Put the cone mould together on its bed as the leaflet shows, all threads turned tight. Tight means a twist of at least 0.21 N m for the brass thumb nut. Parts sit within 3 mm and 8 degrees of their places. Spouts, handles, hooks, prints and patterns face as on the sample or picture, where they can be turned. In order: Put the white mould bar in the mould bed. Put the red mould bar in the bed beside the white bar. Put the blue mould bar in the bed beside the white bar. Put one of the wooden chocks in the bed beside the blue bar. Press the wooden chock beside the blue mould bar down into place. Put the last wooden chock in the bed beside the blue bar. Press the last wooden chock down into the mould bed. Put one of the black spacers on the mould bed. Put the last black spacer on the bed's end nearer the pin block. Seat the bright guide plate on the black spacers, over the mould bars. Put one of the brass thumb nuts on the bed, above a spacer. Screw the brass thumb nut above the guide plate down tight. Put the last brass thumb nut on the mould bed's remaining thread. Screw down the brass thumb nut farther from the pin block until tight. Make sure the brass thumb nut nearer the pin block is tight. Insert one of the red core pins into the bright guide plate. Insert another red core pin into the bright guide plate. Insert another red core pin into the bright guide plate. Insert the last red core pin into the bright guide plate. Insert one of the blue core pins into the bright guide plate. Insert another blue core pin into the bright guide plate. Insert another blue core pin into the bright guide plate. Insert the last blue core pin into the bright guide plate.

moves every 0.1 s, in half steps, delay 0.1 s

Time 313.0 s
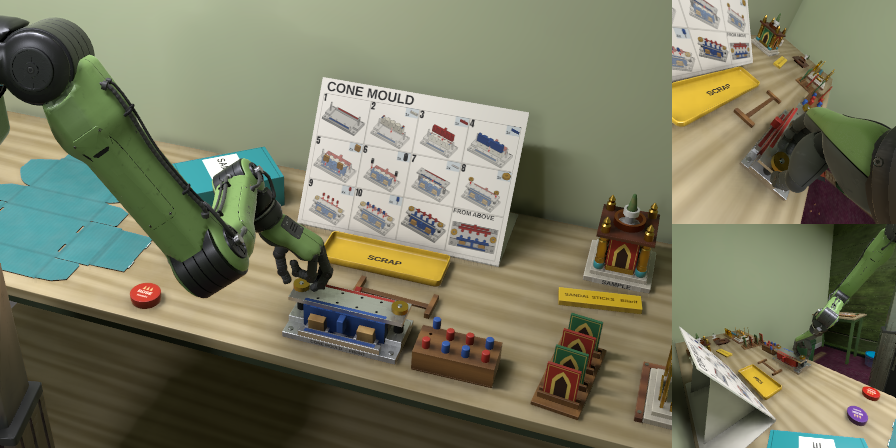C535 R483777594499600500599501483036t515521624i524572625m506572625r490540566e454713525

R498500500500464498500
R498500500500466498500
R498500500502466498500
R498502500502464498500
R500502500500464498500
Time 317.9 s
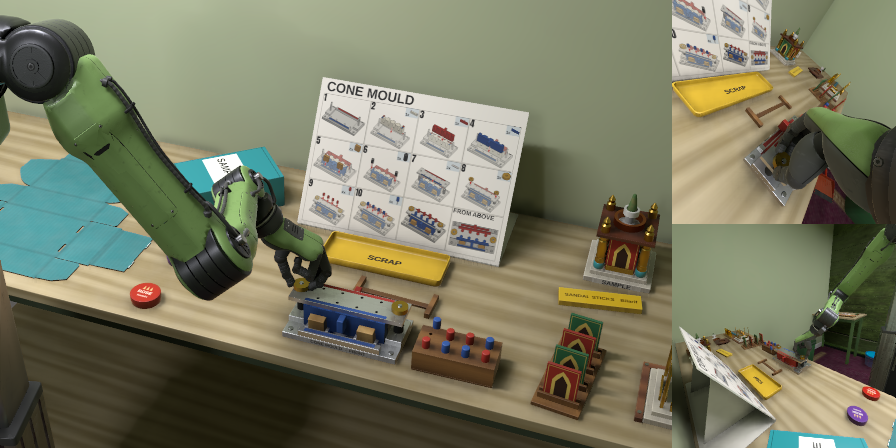C535 R483777594499600500600501497019t514529624i524561624m507565625r490543556e455711522

R498500498500526500500t507528489i497490496m499483493
R498500498500530500500
R498500498498532500500
R497500496498532500500
R497500496498530500500
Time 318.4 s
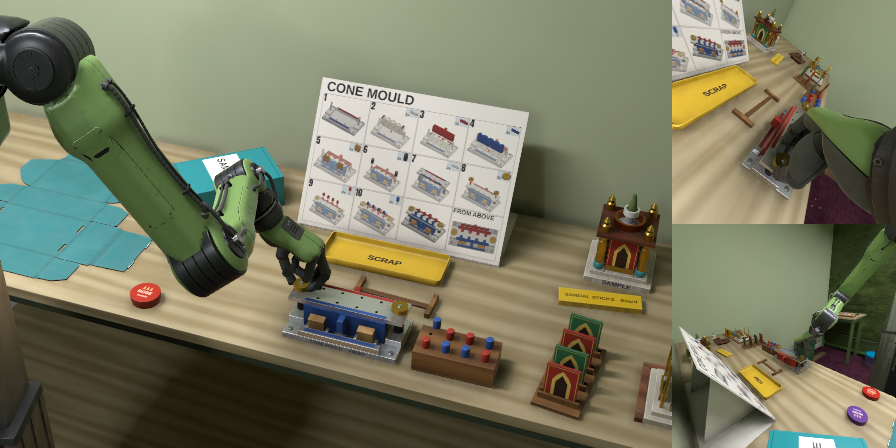C535 R484777594499600501596502473019t515529624i523561624m507565625r490543556e453714528

R497500496498526500500
R497500496500522498500
R497500496500518498500
R497500496498512500500
R497500496498506500500i499491497m498482492
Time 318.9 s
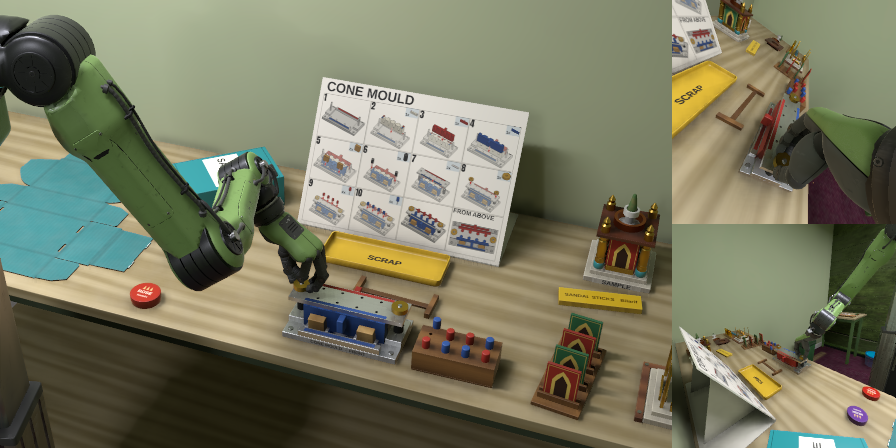C535 R484777595500600501588501453019t514529624i523561624m507566625r490543556e451716533

R496500497500504500500
hold
hold
Rt504514496i499496499m499491497
Rt500501500i499500500m500499500
Rt500499500i500502500m500501500
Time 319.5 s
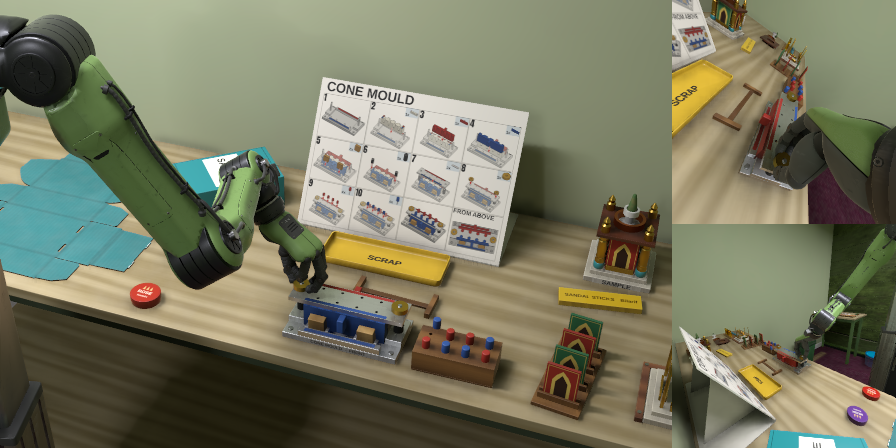C535 R484777595500600500587500450020t514529624i524561624m506566626r490543556e451716534

R497500496t500497500i500503500m500502500
Rt500497500i500503500m500503500
R498500500t500493500i500507500m500507499r500499502
Rt501494500i499509500m500505499r500499505
Ri499508500r500497506
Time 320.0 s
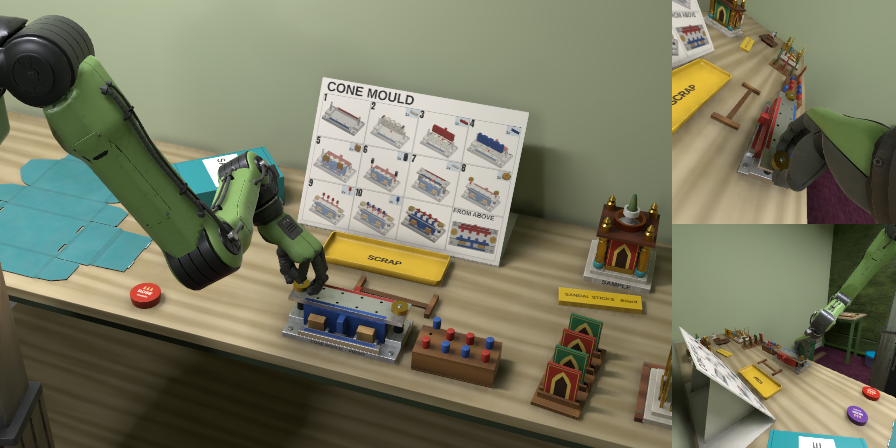C535 R483777594500600500587500450032t514523624i524568625m506572625r490542557e451717534

Ri499503500r500498506
Rr500499505
Rt500500501i500499501
hold
Rr500500501
hold
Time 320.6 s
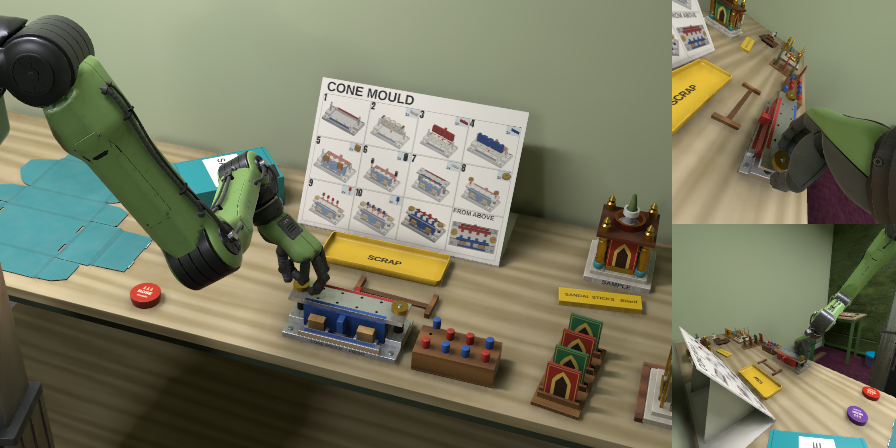C535 R483777594500600500587500450038t515520625i523573626m506574625r490540565e451717534

hold
R500498500500492500500t500501500i500499500m500499501
R500498500500484500500
R500498500500478500500
R498498498500472500500m500499500
R498498500502466500500
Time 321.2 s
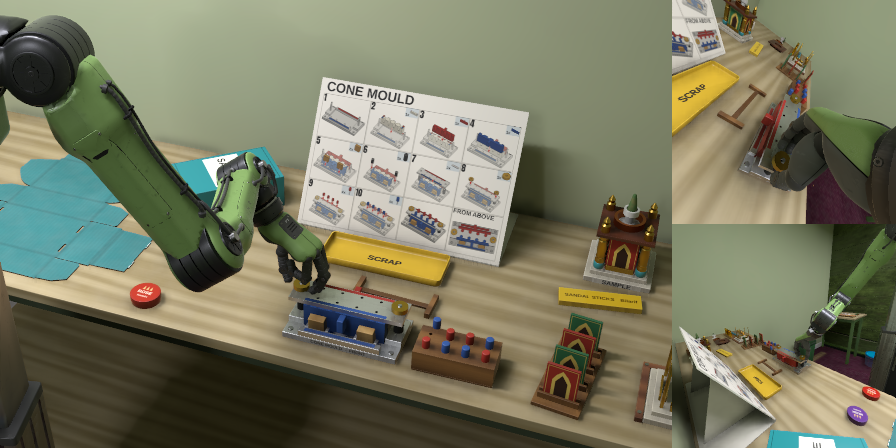C535 R483777594499600500591501459037t515521625i523572626m506573626r490540566e452716532

R500498500500466500500
R500498500500466500500
R498500500500464500500
R498500500500464498500
R498498500502466498500
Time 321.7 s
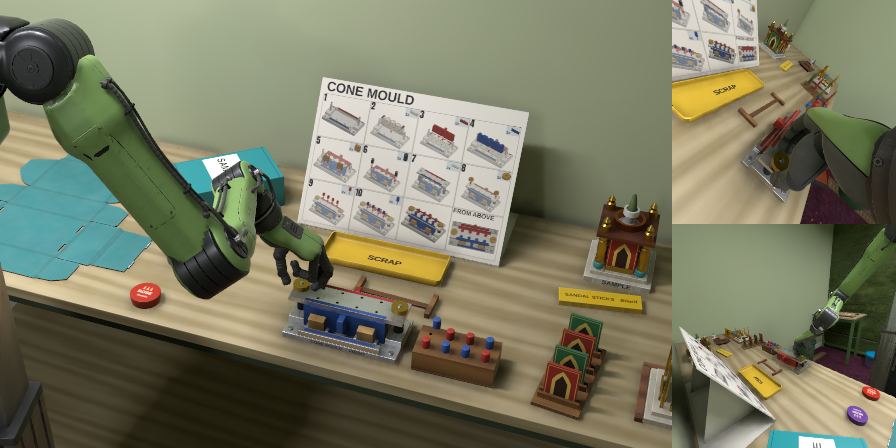C535 R483777594499600500600501490036t515521625i523572626m506572626r490540566e455712523

R498500500502466498500
R500502500500466498500
R500502500500464498500
R500500500500464498500
R498502500500466498500
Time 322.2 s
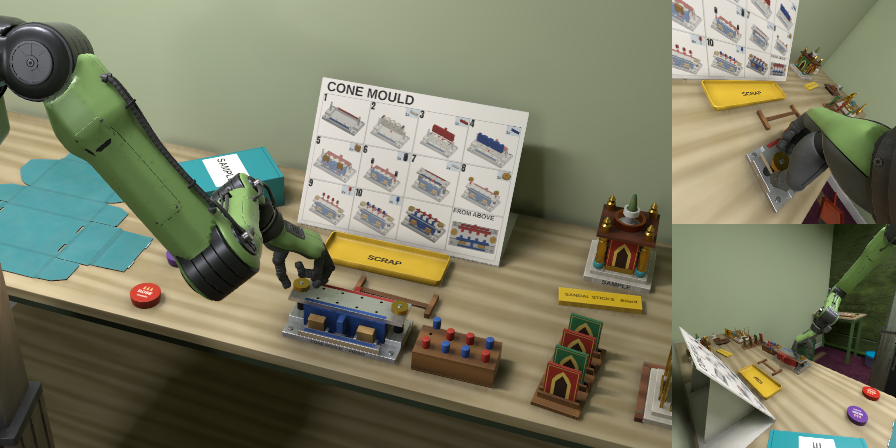C535 R483777594501600500597499524036t515521625i523572626m506572626r490540566e459706516

R498502500500468498500
R498502500500472498500
R500502500502476498500
R500502498502482498500
R498500498500488498500
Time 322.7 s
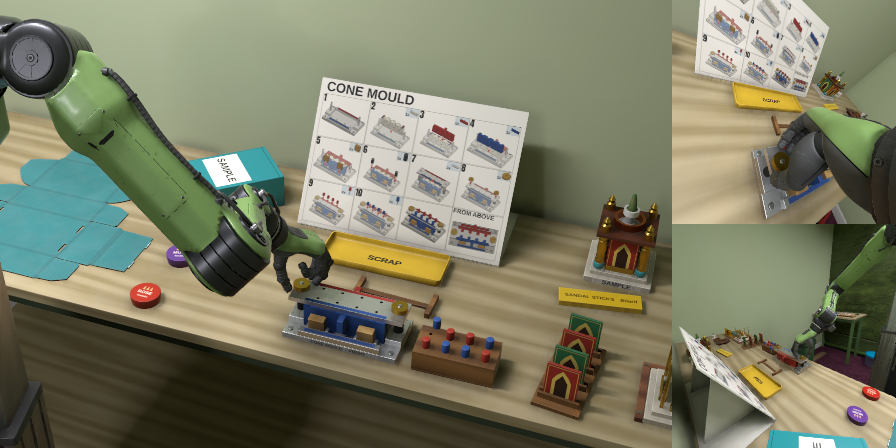C535 R483777594502600501586497550036t515521625i523572626m506572626r490540566e463701512

R498500500500494500500
R500500500500498500500
R500500500
hold
Rt500505500i500495500m500495500
Rt500506500i500494500m500494500
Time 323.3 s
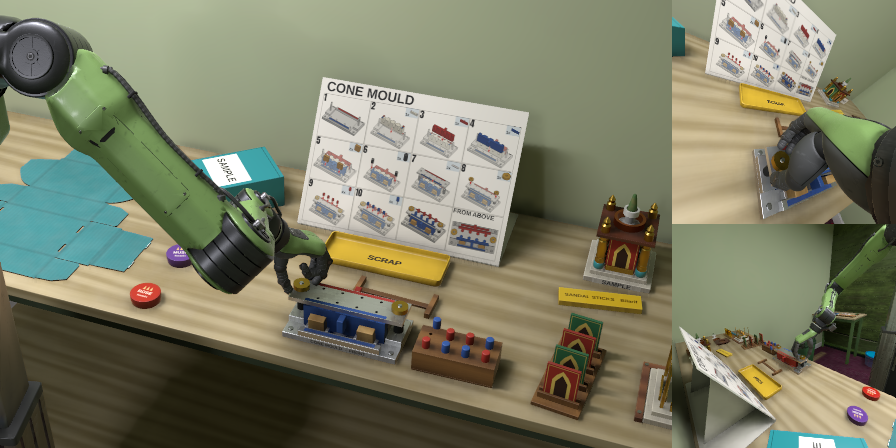C535 R483777594503600501583497555036t515521625i523572626m506572626r490540566e464699511

Rt500506500i500493500m500494500
Rt500506500i500493500m500494500
Rt500501500i500493500m500494500
Rt501506498i500496498m500496498
Rt502519494i499491497m499492496r500501498
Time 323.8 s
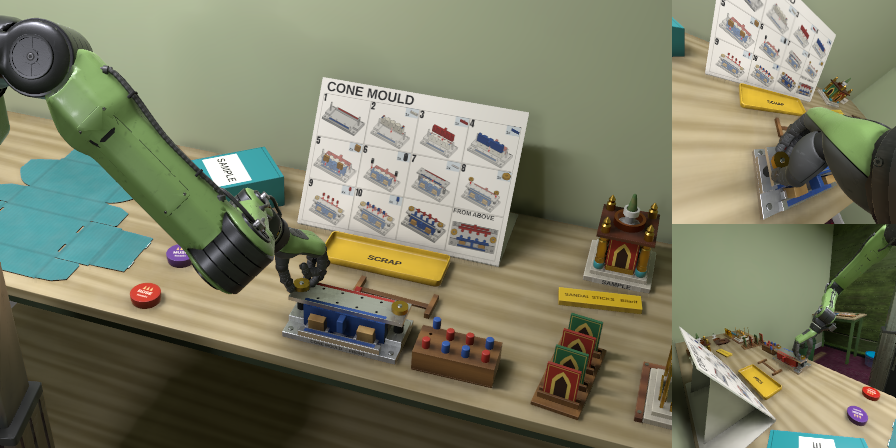C535 R483777594503600501583497555024t515526625i524564627m507565627r490540566e464699511

Rt503530489i498487495m499487494r500500497
Rt503532488i497485495m499486494
Ri497484494m500485493r500500497
Rt501524492i498488496m500488495r500500497
Rt501522493m500489496
Rt501524492m499489495r500500497
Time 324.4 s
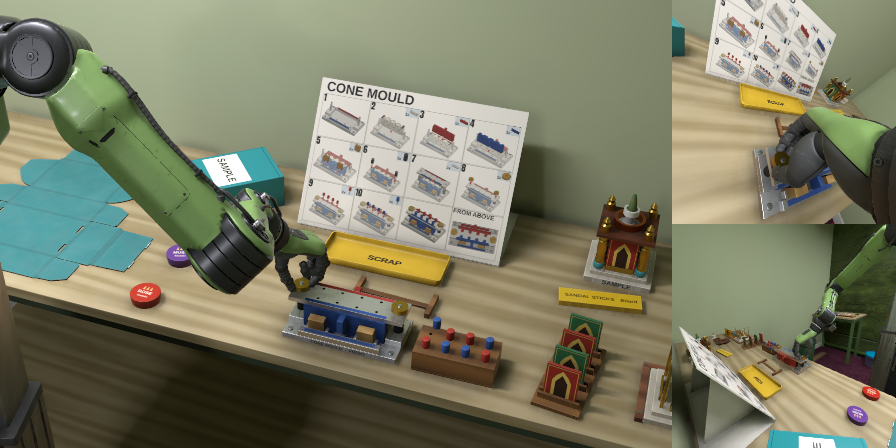C535 R483777594503600501583497555020t516528624i524563625m507564625r490540561e463699511

Rt502528489i498486495m499486494
R500500500500506500500t502531487i497485494m499485493r500501497
R500500500500516502500t501528489i498486495m500487494
R500498500500524502500t501522493i498489497m500489496r500501498
R502498500500530502500r500501499
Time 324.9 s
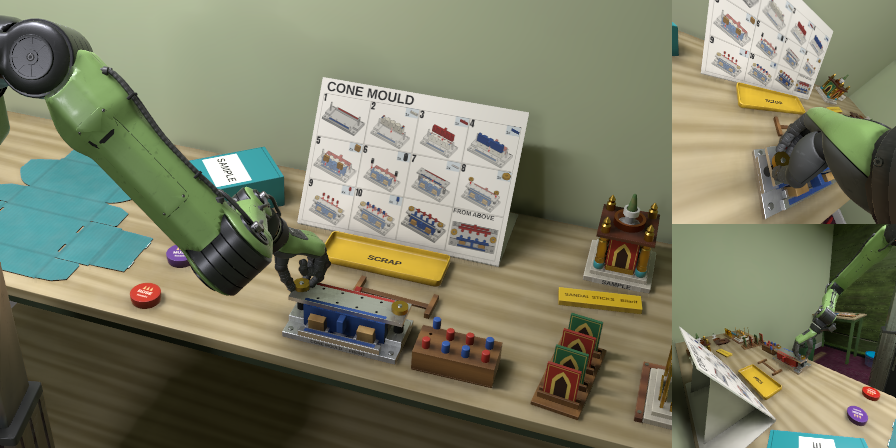C535 R483777594502600501586497550020t515529624i524563625m506565625r490541557e463701512

R502500500500534502500i498490497r500501499
R500500498500536502500t505526491i498489496m499487494r500501499
R500500498498538502500t507529490i498489496m499485494
R500500498498536502500t508531488i497487495m499483493
R501500496500532502500t509531488i497488496r500501500
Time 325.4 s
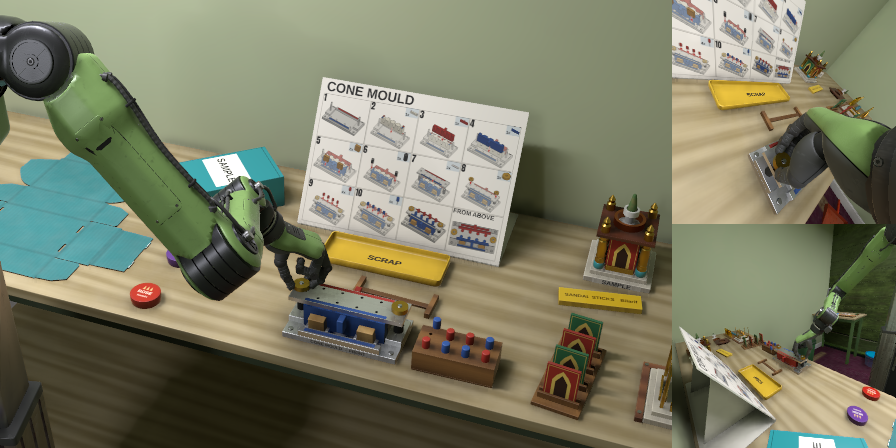C535 R483777595500600501598500522019t511529624i524560625m507566626r490543556e458707517

R501500494500528502500t511531488m498482492
R501500494498522502500i498490496
R499500494498516500500
R499500494500510500500t513532488
hold
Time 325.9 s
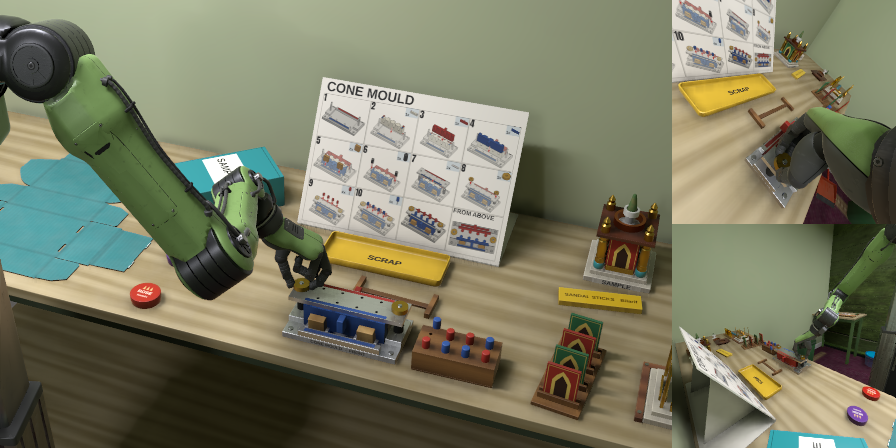C535 R483777595499600501600501500019t509529624i524559625m506566626r490543556e456711522

Rt514532487
R499500494498502500500
hold
hold
R499500494500508500500
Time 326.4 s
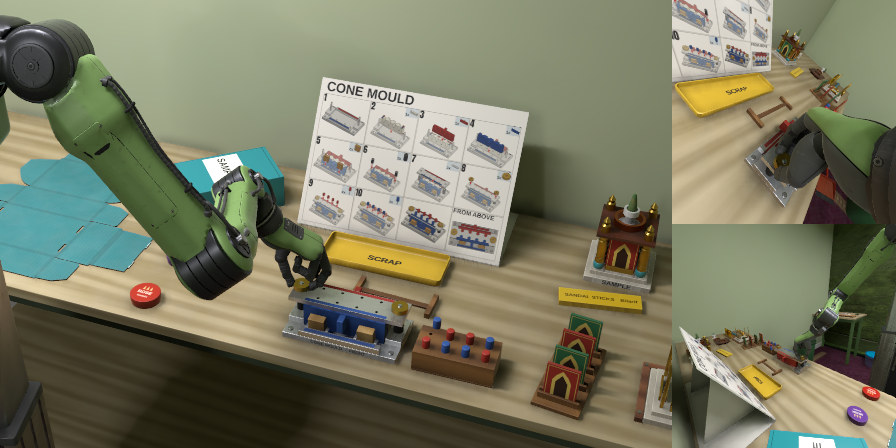C535 R483777595499600501600501499019t512529624i524560625m506566626r490543556e455711522

R499500494500516500500
R499500494498522500500
R499500494498526500500
R499500494498532500500t512531487i498489496m499481491
R499500494498534500500
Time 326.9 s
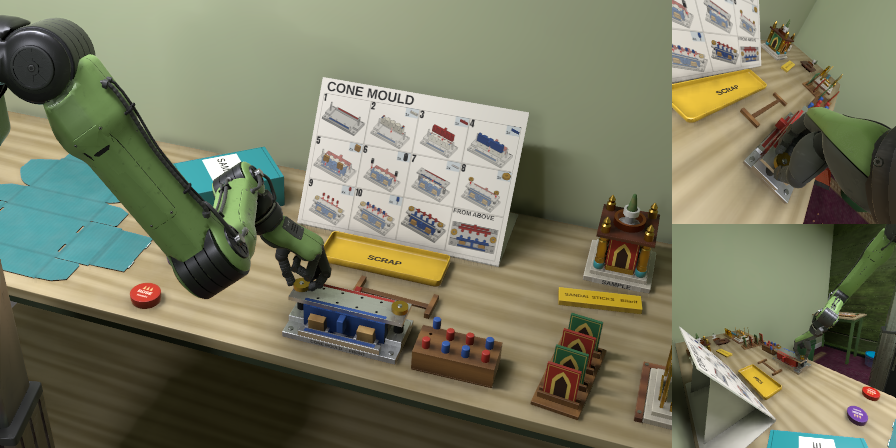C535 R483777595498600501599502486019t513529624i524560625m506567626r490543556e454713525

R499500494498534500500
R499500494498532500500
R499500494498528498500
R499500496498524498500
R497500494498520500500i496487495m500478490
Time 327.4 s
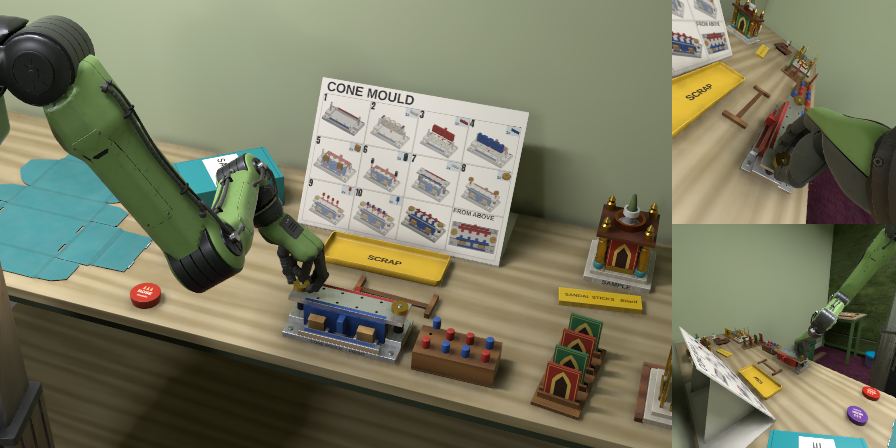C535 R484777595499600501591501460016t518531624i525559625m505566626r490543556e452716532

R495500491498514500500t500525490
R491500491500508500500t492513495m501483493
hold
Rt492511495i498489495m501483493
R489500492t492511495i498488496
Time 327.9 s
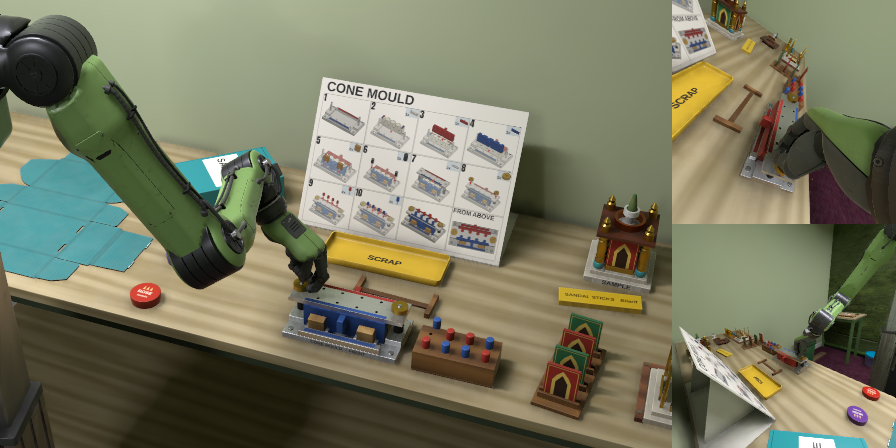C535 R485777595500600501587500450000t527549618i523556624m506564625r490543556e451716534

Rt495511495
Rt494502499i499495498m499488495r500499502
Rt491485504i500507500m499500498r500497506
Rt489473506i501516501m499508500r500498506
Rt488469507i501516501m500510500r500498507
Rt486465507m500509501r500499505
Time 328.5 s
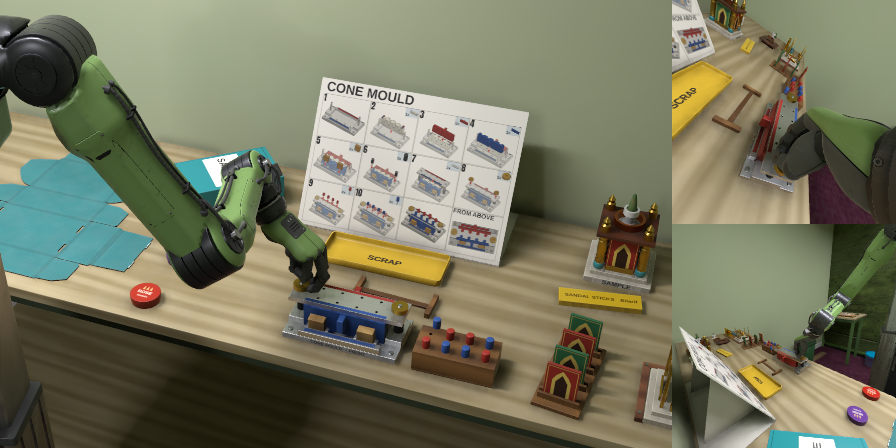C535 R485777595500600501586500450002t528547618i523563625m506566625r490541561e451716535

Rt484470503i500504500m500504500
Rt494492500m500501500
Rt500504500m500499500
Rt503509500
hold
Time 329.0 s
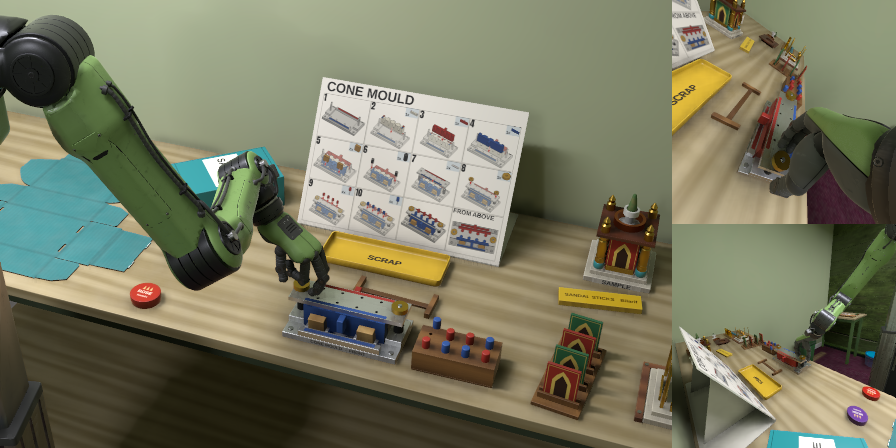C535 R483777594500600500587500450045t512514625i524574625m506574626r490540566e451717534

hold
Rt501501500
hold
hold
R500498500500492500500t500502500i500499500m500499500
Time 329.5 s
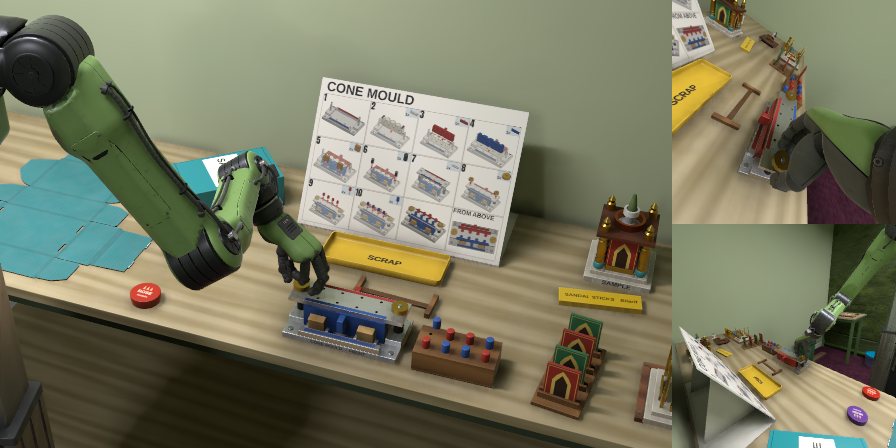C535 R483777594500600500587500450039t515520625i524574625m506573626r490540566e451717534

R500498500500484500500
R498498500500478500500
R498498498500472500500
R500498500500466500500
R500498500500466500500
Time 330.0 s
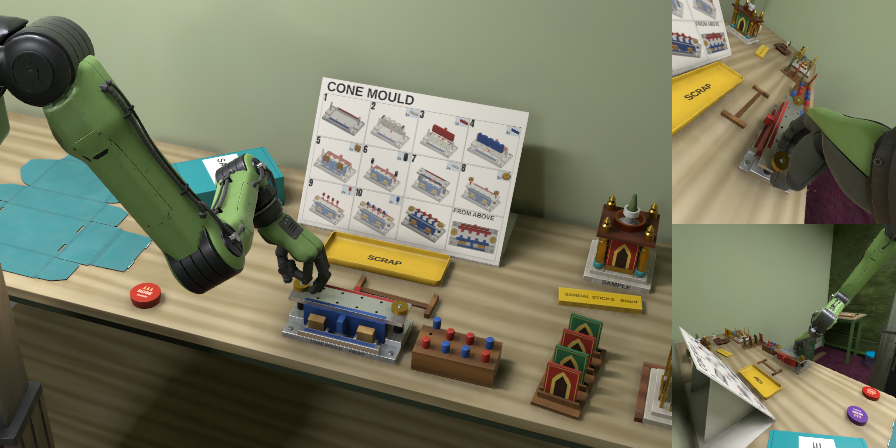C535 R483777594499600500593501465036t515521625i524573625m506572626r490540566e452715530

R498498500500466500500
R498498500502464500500
R498500500502464498500
R498500500500466498500
R500500500500466498500
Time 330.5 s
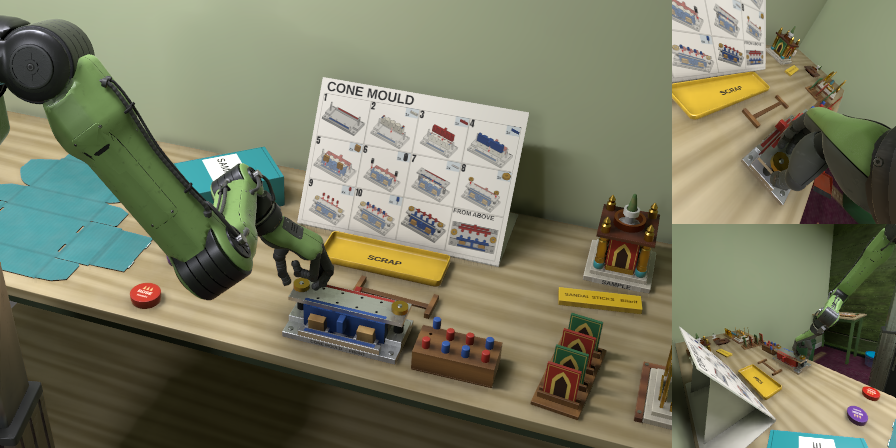C535 R483776594499600501600501498036t515521625i524573625m506572626r490540566e456711522

R500500500500466498500
R498502500500466498500
R498502500500466498500
R498502500500466498500
R500500500500466498500
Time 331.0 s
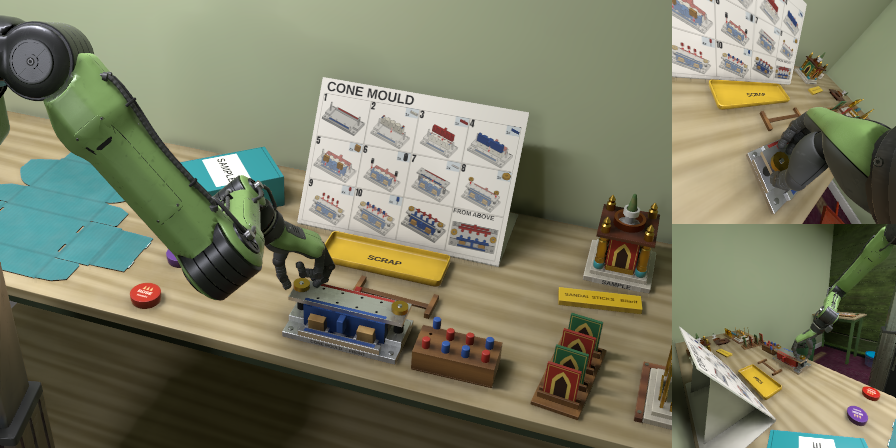C535 R483777594501600500595499530036t515521625i524573625m506572626r490540566e460705515

R500502500502470498500
R498502500502476498500
R498502498500482498500
R500500500500488498500
R500502500500494500500
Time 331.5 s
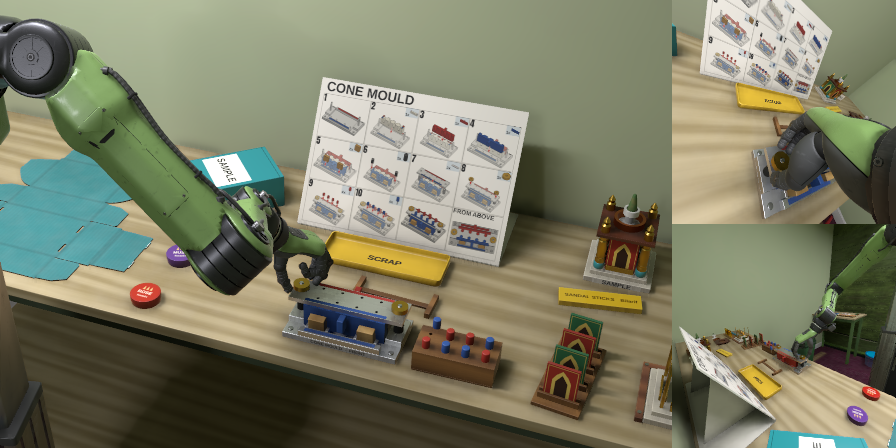C535 R483777594503600501585497553036t515521625i524573625m506572626r490540566e463700511

hold
R498500500500500500500
hold
Rt500505500i500496500m500495500
Rt500506500i500495500m500494500
Ri500495500m500494500
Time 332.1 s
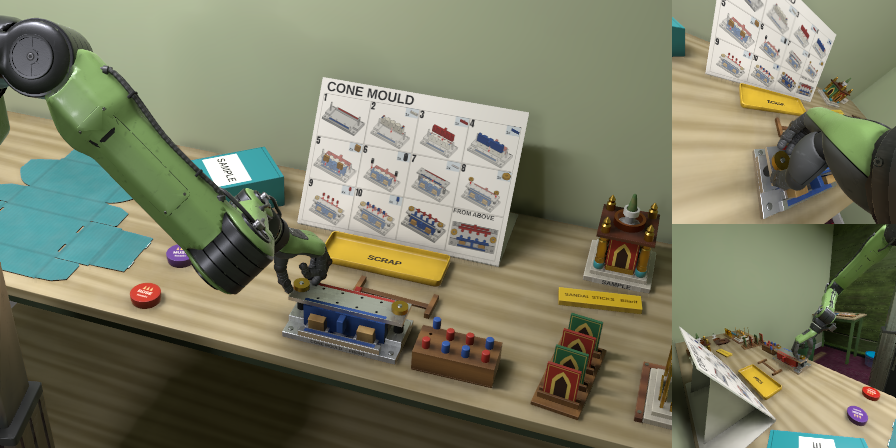C535 R483777594503600501583497555032t515524625i524571625m506570626r490540566e463699511

Rt500506500i500495500m500494500
Rt500505500i500495500m500499500
Rt500500499i500495500m500500499
R500500500t501507498i499497499m500495498
Rt502518494i499492497m500489496r500501498
Rt502525492i498490496m500487495r500500497
Rr500500497
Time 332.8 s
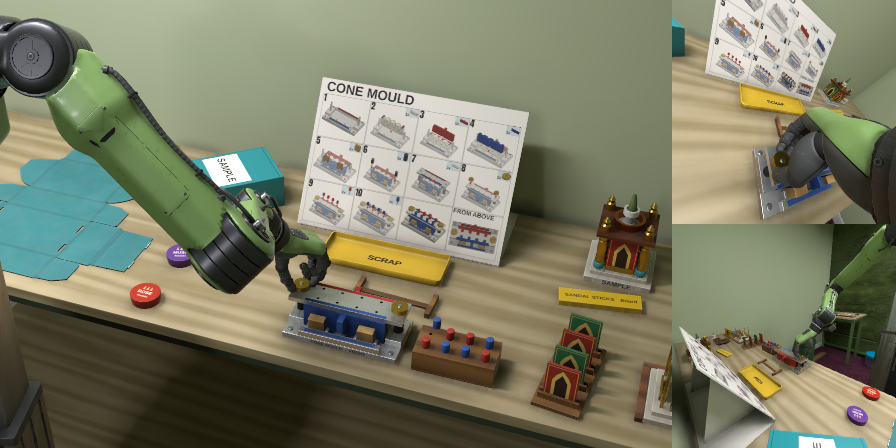C535 R483777594503600501583497555022t515528624i524564625m506565625r490540565e463699511

Rr500500497
Rt502523493r500500497
Rr500500497
hold
R500498500500508500500r500501497
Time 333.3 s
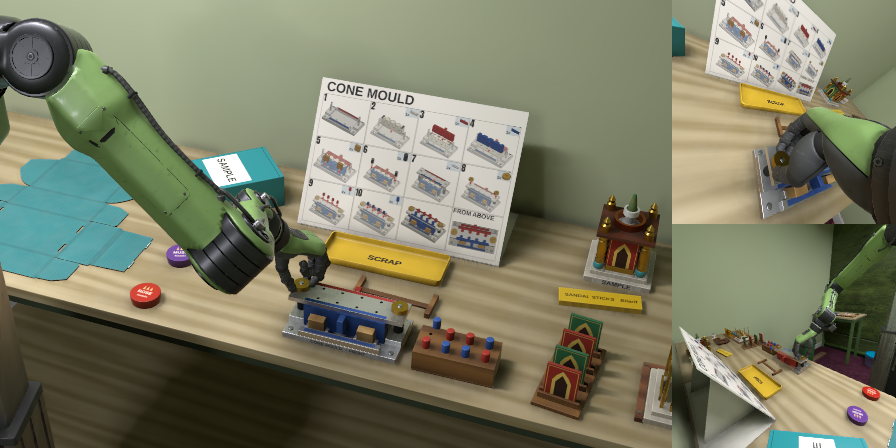C535 R483777594503600501583497555021t515529624i524564625m506565625r490540560e463699511

R500498500500516502500
R500500500500524502500
R502500500500530502500t504526491i498489497m499487495r500501499
R502498500500534502500t506529489i498487496m499485494r500501499
R502498500500536502500t508531487i498486495m499484493
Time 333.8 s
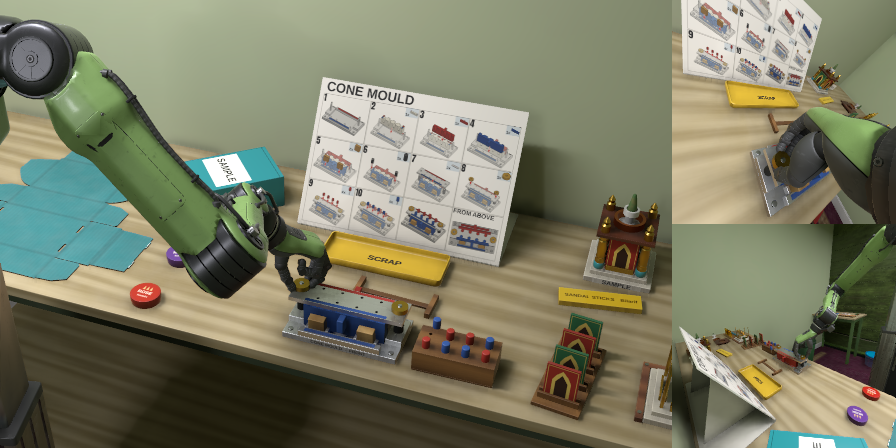C535 R483777594501600501593499538021t512529624i524564625m506565625r490542557e461703513

R502500500500538502500r500501499
R502500500498536502500t510531488i497487496
R500498500498532502500t512531487i497488496
R500498500500528502500
R500500500500522500500t516532487
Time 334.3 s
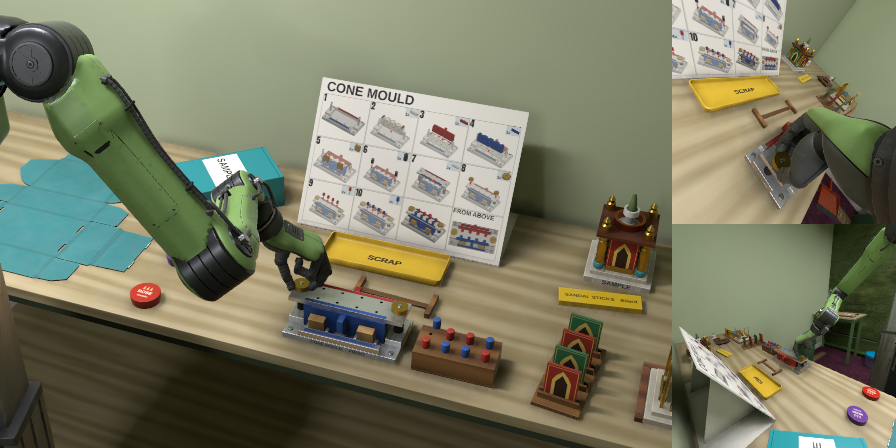C535 R483777594499600500600501507019t507530624i524562625m506565625r490543556e457709519

R500498500500514500500
R498498500500508500500
Rt519532487
hold
Rt520532487i497488496
hold
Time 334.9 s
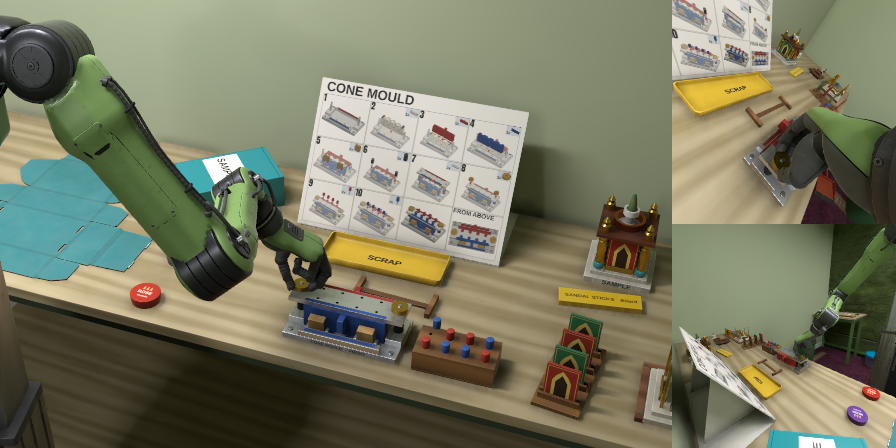C535 R483777594499600501600501499019t507529624i524562625m506565625r490543556e456711521

Rt521533486
hold
hold
hold
Rt506531487m499483493
hold
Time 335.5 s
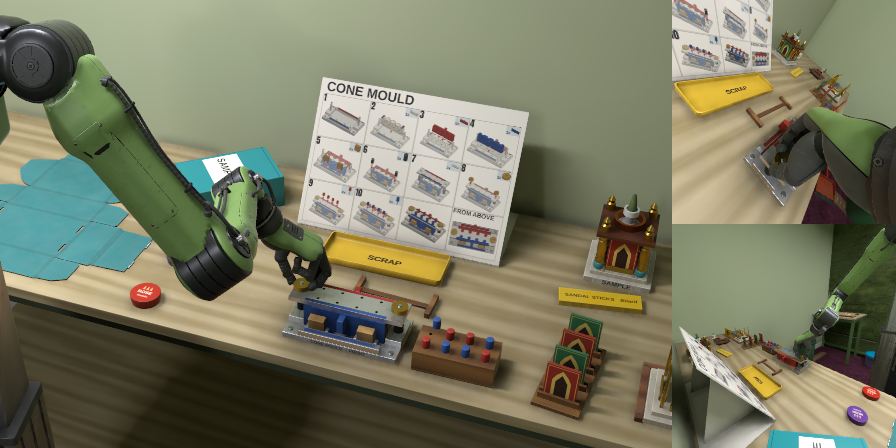C535 R483777594499600501600501499012t526536622i523562625m506565625r490543556e456711521

Rt490516493i499488495m500483493
Rt491503499i499491497m500488495r500500501
Rt489489505i500501500m501498498r500499504
Rt490473508i501511501m501508500r500498508
Rt489467509i501514502m501511501r500499507
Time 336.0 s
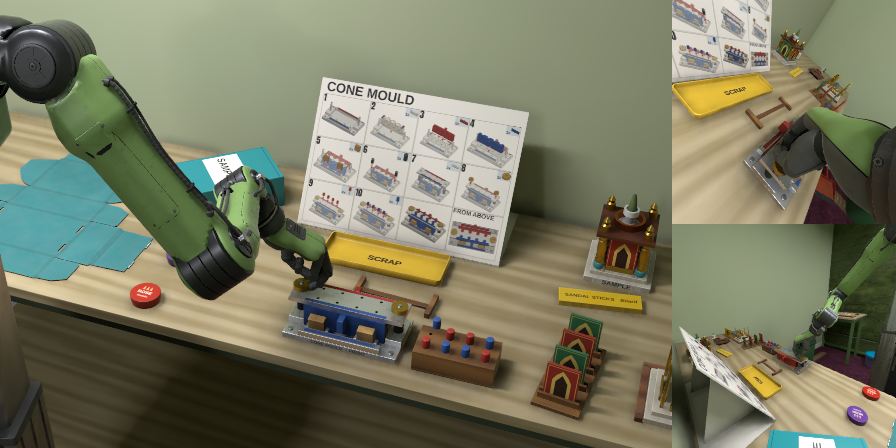C535 R484777595499600501600501498000t528552616i523560624m506563625r490542558e456711522

Rt486464508i501511501m500511501r500499505
Rt485467505m500506501r500499503
Rt491485500m500502500
Rt499501500m500499500
Rt502507500
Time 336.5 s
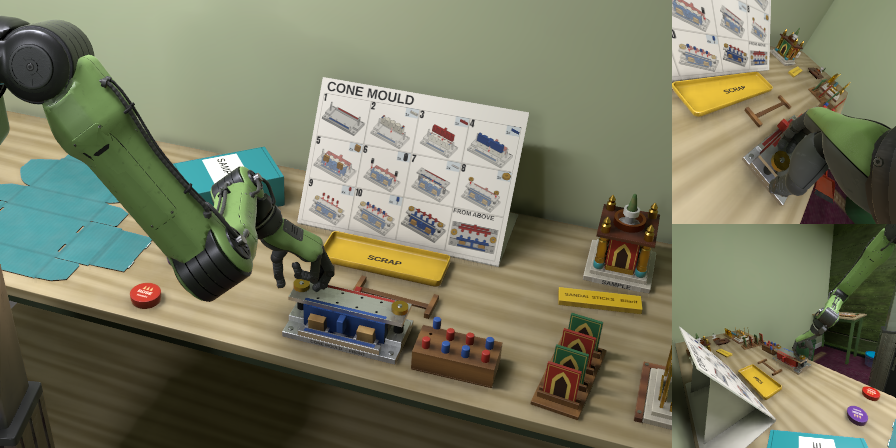C535 R483777594499600501600501498047t512512625i524573625m506574626r490540566e455711521

Rt503507500
Rt502504500
hold
hold
hold
hold
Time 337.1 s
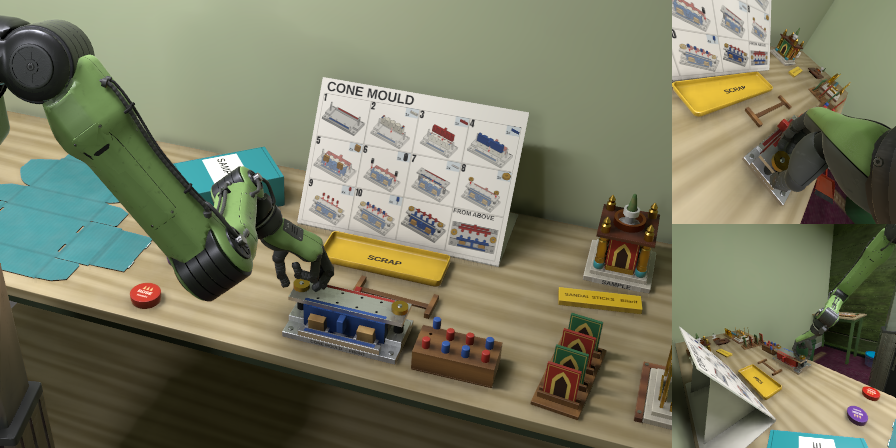C535 R483777594499600500600501498038t515520625i524573625m506573625r490540566e455711522

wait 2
R500502500t500506500i500496500m500495500
R500504500
R500502500498500500500t500506500i500496500m500495500
Rt500505500i500496500m500495500
Rt500505500i500496500m500495500
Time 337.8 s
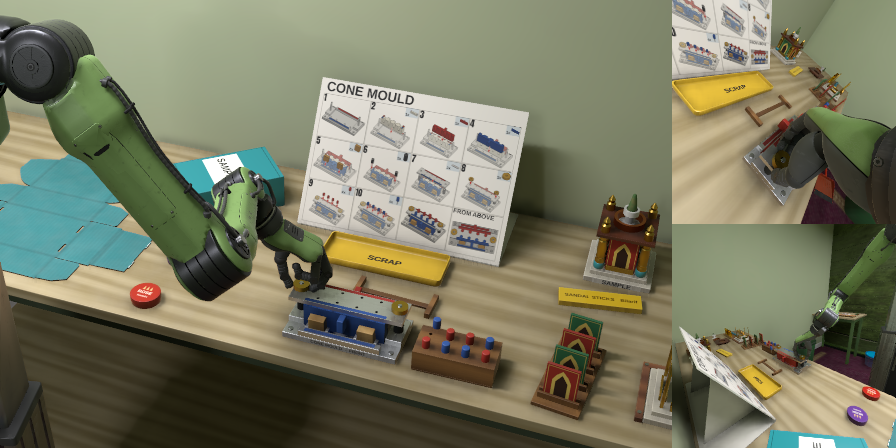C535 R483778594499600500600501498027t515526625i524569625m506568626r490540566e455711522

Rt500503499i500496500m500499499
Rt500500499i500496500m500500499
R500500500500506500500i500498500
R500500500500512500500t501514497i499495499m500492498r500500499
R498500500500518500500t502525493i498491497m499488496r500500497
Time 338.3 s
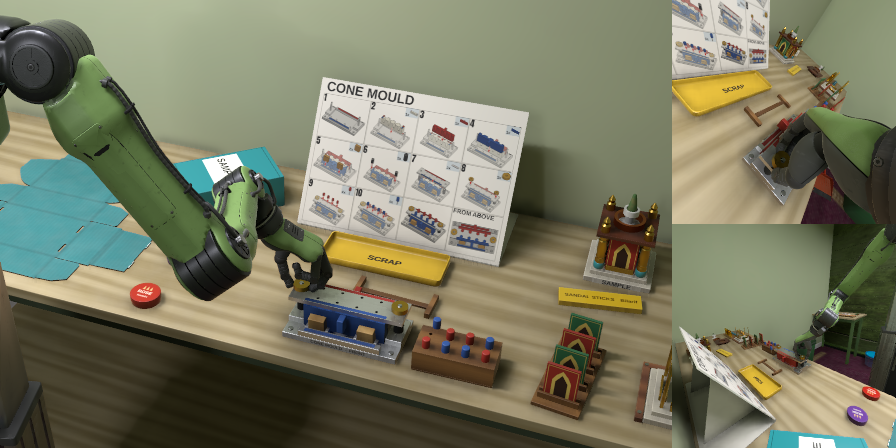C535 R483778594498600500600502495025t515526624i524565626m506567625r490540566e455711522

R498500500500522500500t502523493
R500500498500522500500t503524492i498490497m499487495r500500497
R500500498500520500500t505527490i498488496m500485494r500500497
R500500498498516500500t506530488i498487495m500483493
R498500498498512500500t507533486i498486494m500482492r500500497
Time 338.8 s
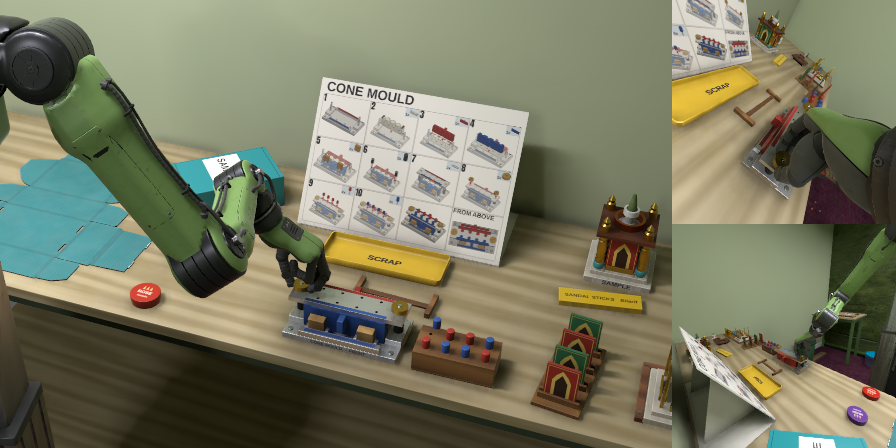C535 R483778594498600500597502477020t512530624i524563625m506566625r490540561e453714526

R498500498500506500500t508533486i497486495r500501497
hold
Rt509532486r500501498
hold
hold
R500500498500506500500t510532486r500501499
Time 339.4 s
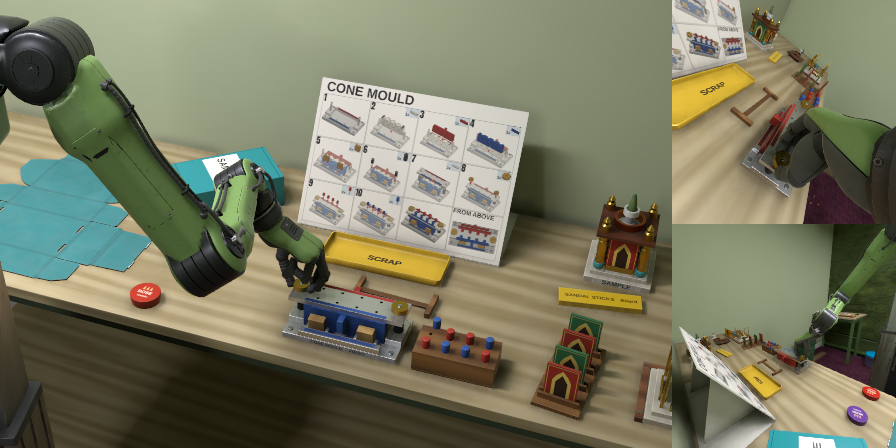C535 R483778594498600500597502474020t512530624i524564625m507567625r490541557e453714528

R500500498500512500500
R500500498498518500500
R500500498498522500500
R499500496498522500500
R499498496500520498500t513533486r500501499
